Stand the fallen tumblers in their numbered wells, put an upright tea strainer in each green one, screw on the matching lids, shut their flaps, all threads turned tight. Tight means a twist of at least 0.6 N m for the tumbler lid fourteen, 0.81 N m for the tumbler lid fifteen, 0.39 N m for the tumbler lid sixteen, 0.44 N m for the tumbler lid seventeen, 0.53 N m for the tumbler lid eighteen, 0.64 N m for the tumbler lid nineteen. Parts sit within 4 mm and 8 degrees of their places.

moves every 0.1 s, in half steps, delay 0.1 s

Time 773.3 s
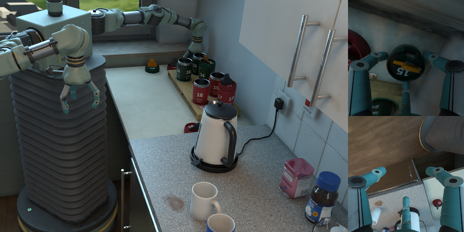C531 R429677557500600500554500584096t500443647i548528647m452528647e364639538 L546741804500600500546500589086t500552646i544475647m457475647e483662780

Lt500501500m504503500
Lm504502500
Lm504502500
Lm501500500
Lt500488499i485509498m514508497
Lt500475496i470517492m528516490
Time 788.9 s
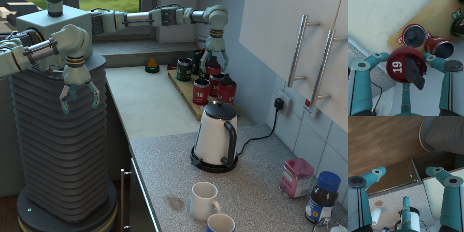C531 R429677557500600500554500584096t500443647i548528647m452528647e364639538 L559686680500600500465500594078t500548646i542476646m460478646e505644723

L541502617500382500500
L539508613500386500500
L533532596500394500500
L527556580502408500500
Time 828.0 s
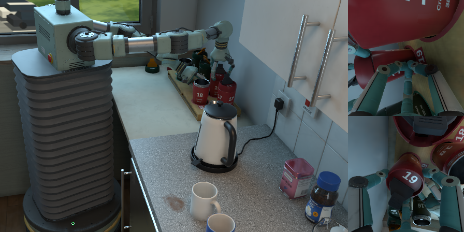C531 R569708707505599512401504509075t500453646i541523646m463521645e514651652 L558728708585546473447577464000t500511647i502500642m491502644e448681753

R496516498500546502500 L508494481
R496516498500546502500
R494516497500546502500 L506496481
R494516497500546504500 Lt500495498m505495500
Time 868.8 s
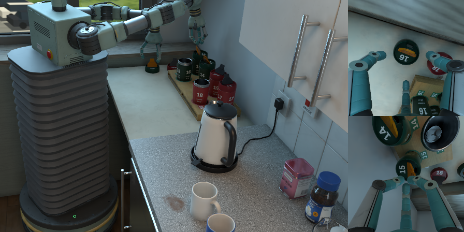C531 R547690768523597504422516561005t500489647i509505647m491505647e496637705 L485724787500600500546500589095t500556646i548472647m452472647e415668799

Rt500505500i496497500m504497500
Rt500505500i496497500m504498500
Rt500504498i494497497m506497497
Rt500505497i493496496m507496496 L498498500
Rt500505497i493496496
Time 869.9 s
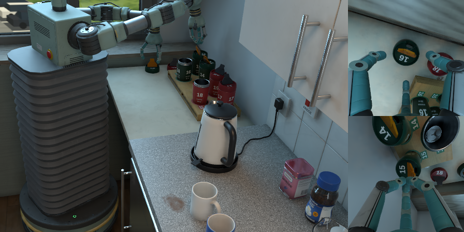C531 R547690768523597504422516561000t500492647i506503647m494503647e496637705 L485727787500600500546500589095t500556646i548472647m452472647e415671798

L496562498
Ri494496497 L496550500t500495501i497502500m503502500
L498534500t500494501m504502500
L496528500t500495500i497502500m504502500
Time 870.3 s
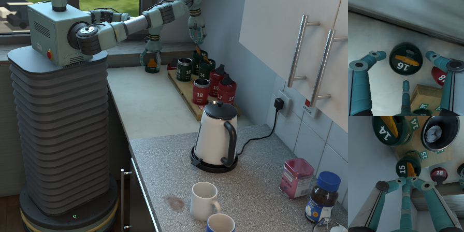C531 R547690768523597504422516561000t500492647i506503648m494503647e496637705 L485738787499600500546500589092t500554647i547472647m453473647e415677797

Rm506496497 L498518498t500496500i496503500m504502500
L496512500t500496500m504502500
Lt500501500i501500500m504502500
L496502498m504503500
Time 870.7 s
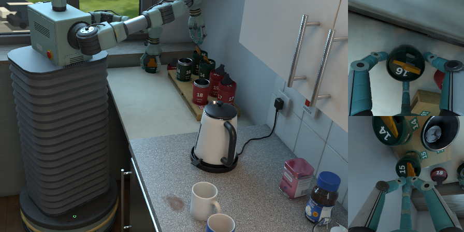C531 R547690768523597504422516561000t500492647i506503648m494503648e496637705 L485741787500600500546500589084t500550647i545474647m458475647e415679796

Li501500500m504503500
Lm504503500
Ri495497496 Lt500488498i486508498m513507497
R494496497m505496496 L496494500t500476495i471516493m527515491
R494488497 L496484500t500467492i460522486m537521484
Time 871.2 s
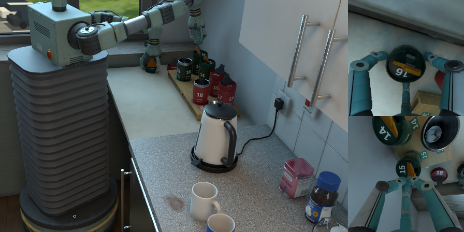C531 R547690768523597504422516561000t500492647i507503647m494503648e496637705 L485742787500600500546500589080t500549646i544475647m462478646e415679796

R494476497 L498468500t500469492
R494454497m505497497 L498438500
R494440495 L496410500
R494438495t500504498 L496378500i462523486
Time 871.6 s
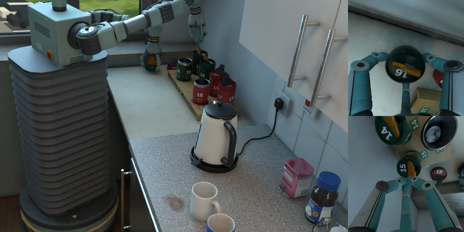C531 R547686768523597504422516561000t500492647i507503647m494503647e494634707 L485735787500600500546500589078t500548646i543474646m462478646e415673798

R492450497 L496360500
R493472495 L496344500
L498342500e509400491
L498352498e512408483
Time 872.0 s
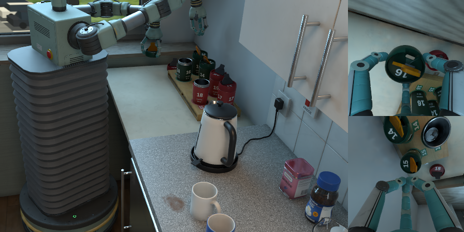C531 R547678769523597504422516561000t500492647i507503647m494503647e491632710 L485710787500600500546500589078t500548646i544475646m462478646e415656799

R493498495 L498374498
R493498495 L496420498
L496462500
hold
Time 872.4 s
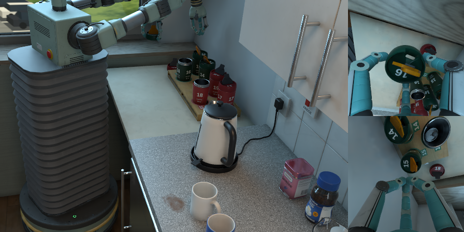C531 R547678768523597504422516561000t500492647i507503647m494503647e491632710 L485690787500600500546500589078t500548646i544475646m462478646e416645797

hold
Li461522486
hold
hold
R493498491 L494498497
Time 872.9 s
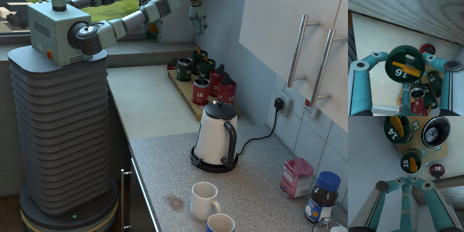C531 R547678769523597504422516561000t500492647i507503647m494503647e491632710 L485690787500600500546500589078t500547646i543474646m462478646e416645797

R491498491
hold
hold
Rm505497497
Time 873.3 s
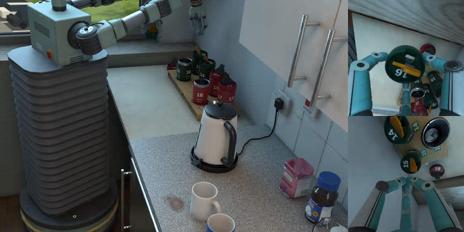C531 R547678768523597504422516561000t500492647i507503647m494503647e492631708 L485690787500600500546500589078t500547646i543474646m462478646e416645797

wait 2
B500500497
B500499490
B500499478
B500498466
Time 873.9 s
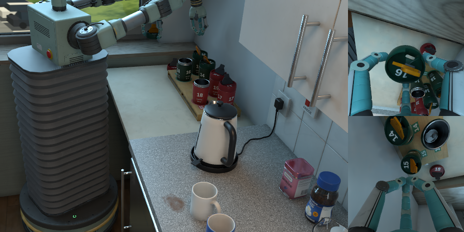C531 R548678765523597503423516562000t500492647i507503647m494503647e492631705 L486690785500600500548500588078t500547646i543474646m462478646e419645796

B501498455
B501497445
B501497436
Rt500503498 B500497429
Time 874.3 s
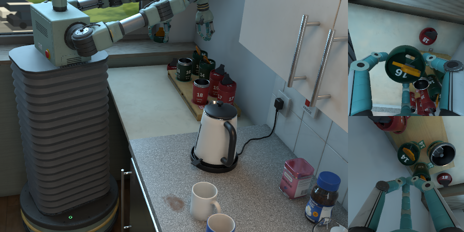C531 R558678740524597500433516572000t500492647i507503647m494504647e494631686 L499690768500600500559500580078t500547646i543474646m462478646e436645787

B501496424
B501496420
B501496418
Li461521486m537520484 B500496418
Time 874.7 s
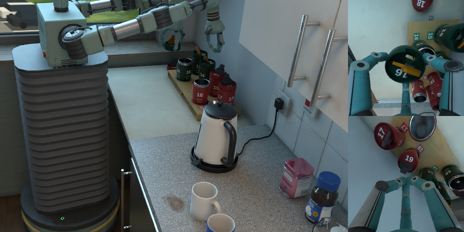C531 R565678697523597495450516585000t500492647i507503647m494503647e491631659 L515690738500600500576500565078t500547646i543474646m462478646e458645771

B501496420
R490498499t500504498 B501496424
B501496430
Rm504498497 B500497437
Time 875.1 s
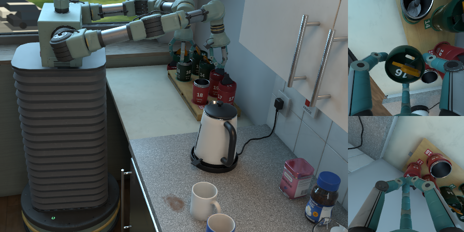C531 R563678653521597490471516594000t500492647i507503647m494503647e483631633 L523690704500600500589500546078t500547646i543474646m462478646e474645750

B500497445
B500498454
B501498465
B501499477
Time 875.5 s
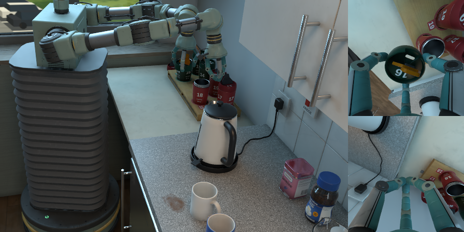C531 R556678624520597487486516598000t500492646i506503647m493504646e475631618 L524690681500600501595500532078t500547646i543474646m462478646e482645735

B500499490
hold
hold
hold
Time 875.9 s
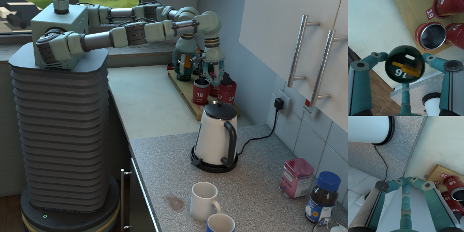C531 R555678619519597487488516598000t500492646i506503647m493504646e473631616 L524690677500600500595500530078t500547646i543474646m462478646e483645733

hold
hold
R488504515504500500500 L497474510500490500500
R480510536508498499500 L497454524500478500500
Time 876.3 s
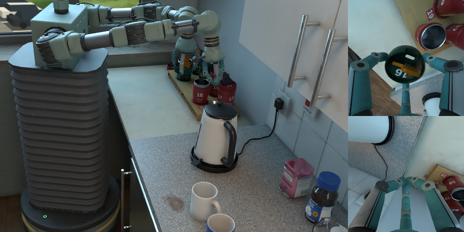C531 R554678620519597486489516598000t500492646i506503647m493504646e473631616 L524690677500600500595500530078t500547646i543474646m462478646e483644733

R468522571516496500500 L501452563500454500500
R456530600524494499500 L503474597500432500500
R450540623532492500500 L504490623500408500500
R448544633538490498500 L505498629500394500500
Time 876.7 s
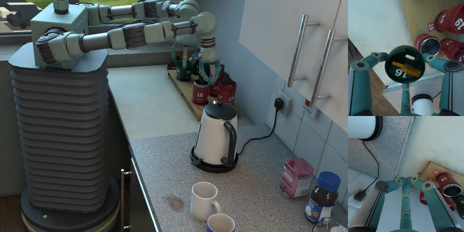C531 R549682633520598498486505599000t500492646i506503647m493504646e472633607 L525684688500600500582500558078t500547646i543474646m462478646e483642745

R448546637543490497500t500503498 L505500629500386500500e489508597
R446546633543490497500 L505500627500382500500e483504595
R446546633543490497500m505497498 L504498625500382500500e477506592
R446546633543488497500i496497498 L504496625500382500500e474504586
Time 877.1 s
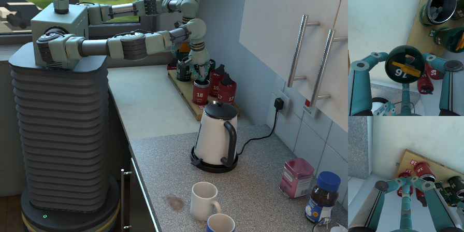C531 R541691658521595523480481596000t500492646i506503647m493504646e472643601 L527684712500600500525500597078t500547646i543474646m462478646e480644764

R448548633543490495500 L503496627500382500500e473504579
R448548633543490495500 L506498625502382500500e472500569
R448546633543490495500 L504504619502382500500e475506560
R448548633543490495500i495497497 L504518605502384500500e476510552
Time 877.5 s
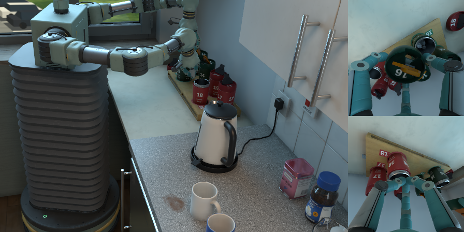C531 R532700683521585548473458587000t500492646i507503647m494503647e473659602 L528684734500600500453500588078t500547646i543474646m462478646e474644779

R453550631543490493500 L501544575500394500500
R459556630543490493500 L501570544500410500500
R472570622543492493500 L498574516500434500500t500471493i460521486m538519484
R487582611543492493500 L498558504500456500500
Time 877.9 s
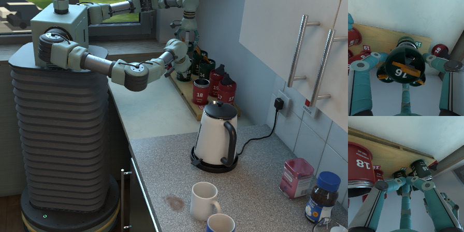C531 R524709708520569569466438571000t500492646i507503647m494503647e473679610 L529693748500600500410500544078t500547646i543474646m462478646e471652786

R501590597539494492500 L498530498500476498500
R509586582535494494500
R509568561525496495500 L496500498
R506546539517498496500
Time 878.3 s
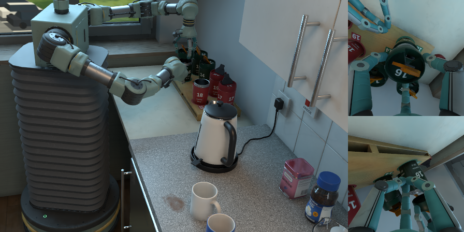C531 R525724726519550584461425553000t500492646i507503647m494503647e468699623 L529699748500600500404500529078t500547646i543474646m463477646e471656786

R502520518508500497500
hold
R496498500
hold
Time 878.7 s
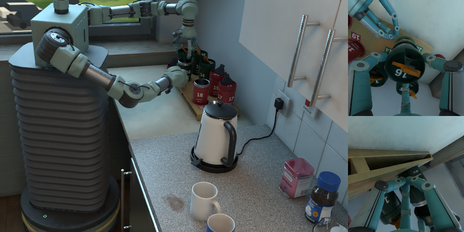C531 R526729730519545587460423549000t500492646i507503647m494503647e467702626 L529700748500600500404500530078t500547646i543474646m463477646e471656786

hold
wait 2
R498496496
R503494494t500504498 L498494496
hold
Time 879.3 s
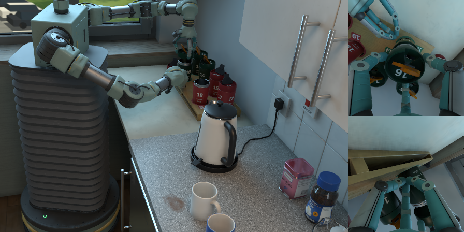C531 R526729730519546587460423549000t500492646i507503647m494503647e467702626 L529700748500600500405500530078t500547646i543474646m463477646e471656786

hold
hold
L496504498
L496514498
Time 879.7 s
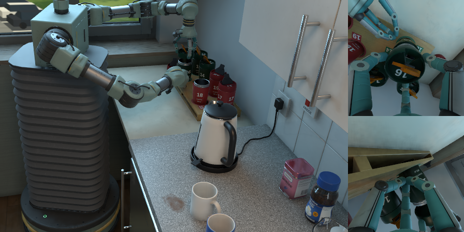C531 R526729729519546587460423549000t500492646i507503647m494503647e467701626 L529699748500600500405500530078t500547646i543474646m463477646e471656786

L496526498
L496532500
L496532500
L496528500
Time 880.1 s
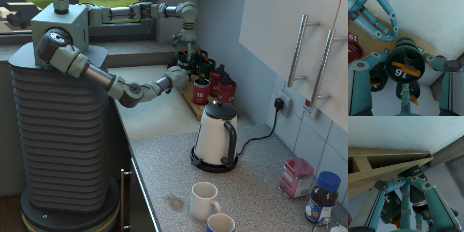C531 R526729729519546587460423549000t500492646i507503647m494503647e467701626 L529705748500600500405500530078t500547646i543474646m463477646e471660786

L498524498
L496520498
L498520498500504500500i460520486
L498522498500512500500
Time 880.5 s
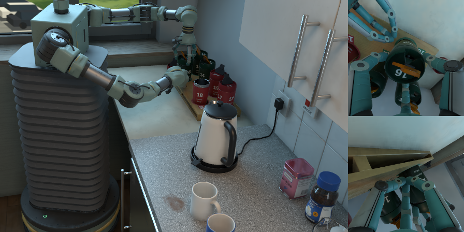C531 R526729729519545587460423549000t500492646i507503647m494503647e467701626 L529709748501600500405501530078t500547646i543474646m462477646e471662787

L498524496500536502500
L500526496502564502500t500471492i463523487m536521485
L502526496502592502500
L502524496502612500500
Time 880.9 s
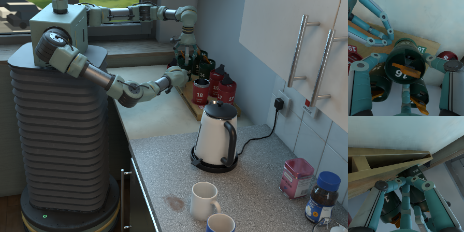C531 R526728729519545587460423549000t500492646i507503647m494503647e467701626 L529709747500600500419501559078t500548646i542474646m461479646e471661786

L500524496502622500500
L500524496502626500500
L498524496502626502500
L499524494502626502500
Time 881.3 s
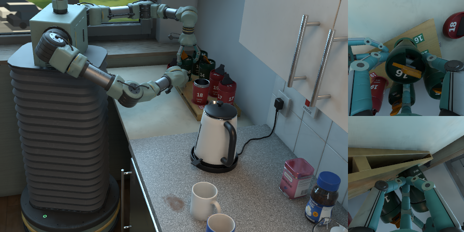C531 R526728729519545587460423549000t500492646i507503647m494503647e467701626 L529709747501600500481500598078t500548646i543475646m462479646e471657786

L499522494500626500500
L499522494500626500500
L496522496500626500500
L494522495502626500500
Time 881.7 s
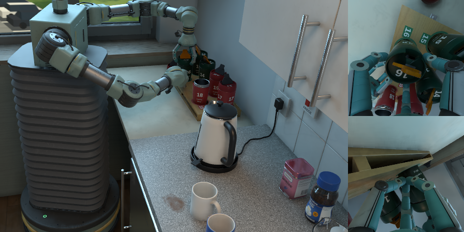C531 R526729729519546587460423549000t500492646i507503647m494503647e467701626 L529709746500600500555500584078t500548646i543475645m462479646e471653786

R500498498 L494524495502626500500
L494524495502626500500
R502498502 L494524495500626502500
R501498508 L492526497500626502500
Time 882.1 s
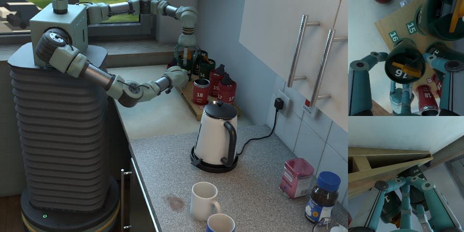C531 R526729729519546587460423549000t500492646i507503647m494503647e467701627 L529709746501600500597499523078t500548645i544475645m463478645e471650786

R502498514 L492526499500626502500
R504498519 L492528501500628500500
R504498521 L492528501500628500500
R504498521 L492528503502626500500
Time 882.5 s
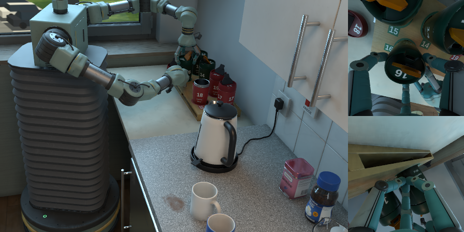C531 R527728732519545587460423549000t500492646i507503647m494503647e467701630 L528710746501600500585499448078t500547645i544474645m463478645e471647786

R504498521 L494530503502622502500
R504498521i496497497 L494530503502614502500
R504498521m503499498 L496530504500590502500
R503498523t500505498i495499498 L496528504500564502500
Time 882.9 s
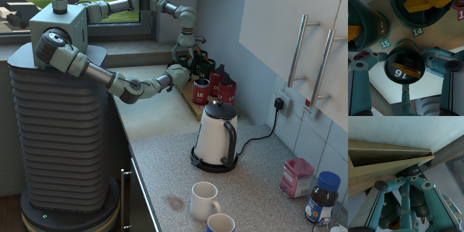C531 R528728734519546587460423549000t500491647i508501646m495501645e468700633 L528710746501600500533500406078t500546645i544473645m463477645e470645786

Ri495499498 L496528504500534502500
Rt500505498
Rt500505498m502501500
Ri496500499
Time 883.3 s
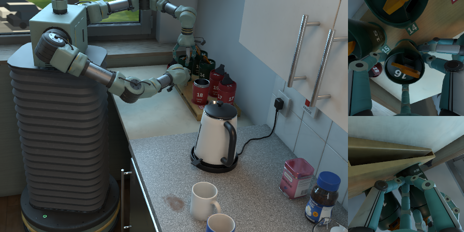C531 R528728735519546587460423550000t500490647i508500646m496501644e468700633 L528710747501600500520500402078t500546645i544473645m463477645e470644787

hold
Rt500504498
hold
R502498520m501502500
R505498523
R507498523
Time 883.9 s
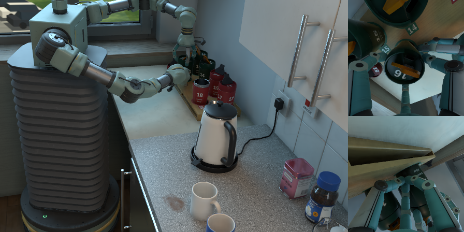C531 R528729735519546587460423550000t500490647i508500646m496501644e468700634 L528710747501600500520500402078t500546645i544473645m463477645e470644787

R507498523t500504498i496501499
hold
R501496524i496502499m499502501
Ri496502499
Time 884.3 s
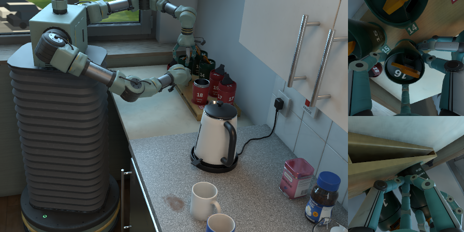C531 R530729735519546587460423550000t500489647i509498645m498501643e468699635 L528710747501600500520500402078t500546645i544473645m463477645e470644787

hold
hold
R499498524i496503500
R499498526m497503503
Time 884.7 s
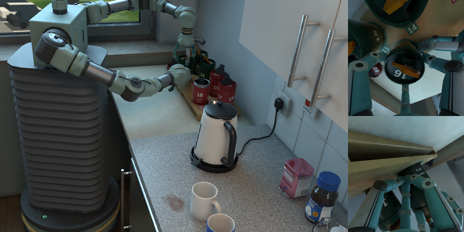C531 R530729735520546587460423550000t500489647i510497645m498501642e468699636 L528710747501600500520500402078t500546645i544473645m463477645e470644787

Rm496503503
Ri496503500
R499498528
Rm495503503
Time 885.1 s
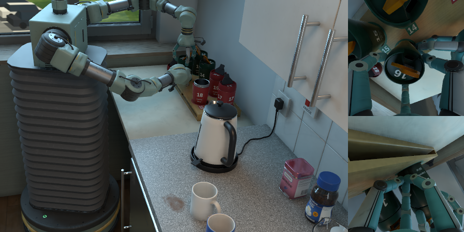C531 R530729735520546587460423550000t500489647i510496644m499501641e468699636 L528710747501600501520500402078t500546645i544473645m463476645e470644787

Ri496504500
Ri496504500
R497498528i497504500m494503504
hold
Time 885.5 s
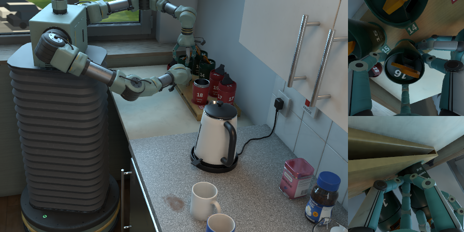C531 R530728736520546587460423550000t500489647i511496644m500500640e468699637 L528710746501600501520500402078t500546645i544473645m463476645e470644787

L496528502500508504500
L496526502500514504500
R497498528 L494524501500524502500
R497498530m493503505 L494522503498532502500
L494522503498540502500
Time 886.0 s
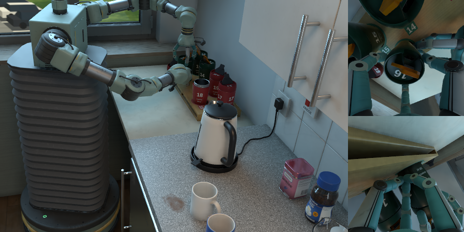C531 R531728736520546587460423550000t500489647i511495644m501500639e468698637 L528710747501600501511501401078t500545645i544473645m463476645e470644787

L496522504500544502500
Rm493504505 L496522504500546502500
L496522504500548502500
R495496530 L494522503500540502500
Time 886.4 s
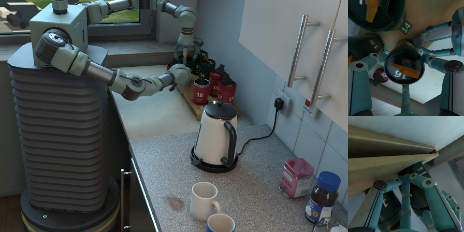C531 R531729736520546587460423550000t500488647i511494643m500500639e468698637 L528710747501600500486501401078t500545645i542471645m461478645e470643787

L494522503500530502500
R495496530 L499500506500500500500
hold
hold
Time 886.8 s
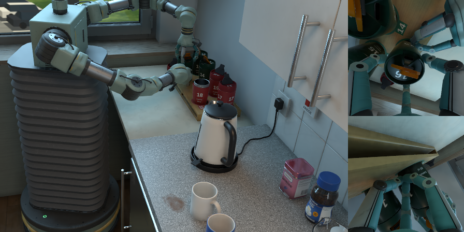C531 R531729736520546587460423550001t500488647i511494643m500500639e468698637 L528710747501600501476501403078t500546645i541471645m460478646e470643787

hold
Rt500507497 L498502504
hold
hold
